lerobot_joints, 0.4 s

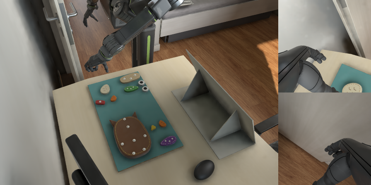R joints 82 128 -132 131 51 -31 18, 160 -427 688, -28 2 -96, 96 -1 -28, 81, tips 13 -10 103, 18 89 104, 3 90 105, -11 90 102, -24 88 86. L joints 38 133 -67 134 -33 29 124, 277 394 896, -4 -8 -100, -88 47 -1, 74, tips 13 3 105, 20 -83 105, 5 -84 105, -8 -34 55, -18 -33 50. Torso joints 612. Base. Camera 371 1176 1571, -25 -63 -74, -93 36 0
{"right_j1.pos": 81.7, "right_j2.pos": 127.9, "right_j3.pos": -131.8, "right_j4.pos": 130.7, "right_j5.pos": 50.8, "right_j6.pos": -31.1, "right_j7.pos": 18.5, "right_grip.pos": 100, "right_thumb_x.pos": 12.5, "right_thumb_y.pos": -10.4, "right_thumb_z.pos": 103.3, "right_index_x.pos": 17.7, "right_index_y.pos": 89.0, "right_index_z.pos": 104.3, "right_middle_x.pos": 3.3, "right_middle_y.pos": 89.6, "right_middle_z.pos": 105.3, "right_ring_x.pos": -10.5, "right_ring_y.pos": 89.9, "right_ring_z.pos": 102.2, "right_little_x.pos": -23.7, "right_little_y.pos": 87.9, "right_little_z.pos": 85.8, "left_j1.pos": 38.5, "left_j2.pos": 133.5, "left_j3.pos": -66.6, "left_j4.pos": 133.8, "left_j5.pos": -33.5, "left_j6.pos": 28.5, "left_j7.pos": 123.7, "left_grip.pos": 92, "left_thumb_x.pos": 12.8, "left_thumb_y.pos": 3.2, "left_thumb_z.pos": 104.7, "left_index_x.pos": 19.7, "left_index_y.pos": -82.9, "left_index_z.pos": 105.4, "left_middle_x.pos": 5.4, "left_middle_y.pos": -84.3, "left_middle_z.pos": 105.2, "left_ring_x.pos": -8.4, "left_ring_y.pos": -33.8, "left_ring_z.pos": 55.1, "left_little_x.pos": -17.7, "left_little_y.pos": -33.3, "left_little_z.pos": 50.1, "t1.pos": 612.4, "forward.pos": 0.0, "left.pos": 0.0, "turn_left.pos": 0.0}

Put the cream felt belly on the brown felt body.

{"right_j1.pos": 81.6, "right_j2.pos": 127.9, "right_j3.pos": -131.8, "right_j4.pos": 130.7, "right_j5.pos": 50.8, "right_j6.pos": -31.1, "right_j7.pos": 18.4, "right_grip.pos": 100, "right_thumb_x.pos": 12.5, "right_thumb_y.pos": -10.3, "right_thumb_z.pos": 103.3, "right_index_x.pos": 17.8, "right_index_y.pos": 89.0, "right_index_z.pos": 104.3, "right_middle_x.pos": 3.3, "right_middle_y.pos": 89.6, "right_middle_z.pos": 105.3, "right_ring_x.pos": -10.6, "right_ring_y.pos": 89.9, "right_ring_z.pos": 102.2, "right_little_x.pos": -23.7, "right_little_y.pos": 87.8, "right_little_z.pos": 85.8, "left_j1.pos": 33.6, "left_j2.pos": 124.6, "left_j3.pos": -80.7, "left_j4.pos": 134.6, "left_j5.pos": -41.1, "left_j6.pos": 8.5, "left_j7.pos": 115.4, "left_grip.pos": 94, "left_thumb_x.pos": 12.8, "left_thumb_y.pos": 4.8, "left_thumb_z.pos": 104.2, "left_index_x.pos": 20.6, "left_index_y.pos": -83.8, "left_index_z.pos": 105.4, "left_middle_x.pos": 5.5, "left_middle_y.pos": -84.6, "left_middle_z.pos": 105.2, "left_ring_x.pos": -8.5, "left_ring_y.pos": -33.8, "left_ring_z.pos": 55.1, "left_little_x.pos": -18.1, "left_little_y.pos": -33.3, "left_little_z.pos": 50.6, "t1.pos": 612.5, "forward.pos": 0.1, "left.pos": -0.1, "turn_left.pos": 0.0}
